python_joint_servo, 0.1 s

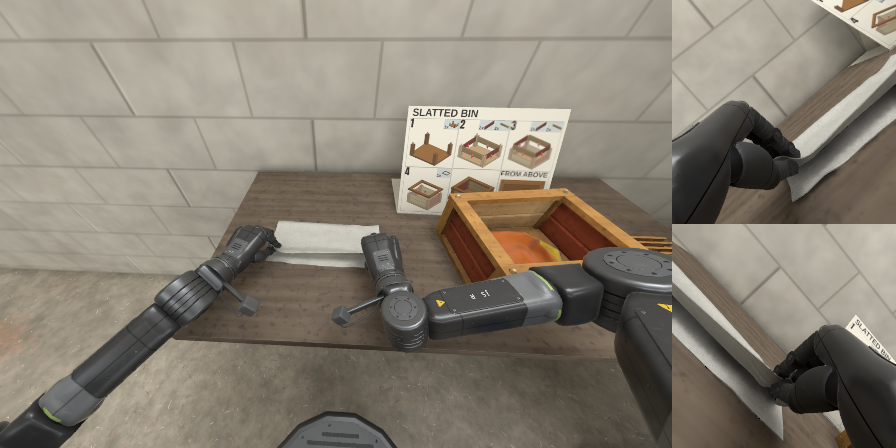R joints 87 33 -108 127 -13 -88 92, 513 -58 33, 67 -2 -74, 72 24 65, 0, tips 16 42 124, 24 51 126, 3 45 124, -10 43 56, -22 42 51. L joints 18 48 -23 128 11 -39 37, 519 184 32, 61 -21 -76, -71 28 -65, 0, tips 16 -39 125, 25 -49 125, 6 -47 125, -11 -43 56, -22 -42 51. Torso joints 184. Base. Head 3 35. Camera 161 5 469, 71 4 -70, 5 -100 -1
right.servo_j([1.512, 0.580, -1.885, 2.218, -0.219, -1.538, 1.611])
right.gripper.move(0.000)
right.move_thumb(0.016, 0.042, 0.124)
right.move_index(0.024, 0.051, 0.126)
right.move_middle(0.003, 0.045, 0.124)
right.move_ring(-0.010, 0.043, 0.056)
right.move_little(-0.022, 0.042, 0.051)
left.servo_j([0.320, 0.831, -0.400, 2.240, 0.186, -0.675, 0.648])
left.gripper.move(0.000)
left.move_thumb(0.016, -0.039, 0.125)
left.move_index(0.025, -0.049, 0.125)
left.move_middle(0.006, -0.047, 0.125)
left.move_ring(-0.011, -0.043, 0.056)
left.move_little(-0.022, -0.042, 0.051)
torso.move(0.184)
base.move(0.000, 0.000, 0.000)
head.move(0.050, 0.618)

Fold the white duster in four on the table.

right.servo_j([1.495, 0.577, -1.895, 2.231, -0.247, -1.562, 1.612])
right.move_thumb(0.017, 0.062, 0.116)
right.move_index(0.021, 0.039, 0.121)
right.move_middle(0.005, 0.037, 0.119)
left.servo_j([0.280, 0.829, -0.384, 2.256, 0.159, -0.660, 0.653])
left.move_thumb(0.017, -0.063, 0.116)
left.move_index(0.020, -0.037, 0.120)
left.move_middle(0.005, -0.037, 0.119)
head.move(0.052, 0.617)
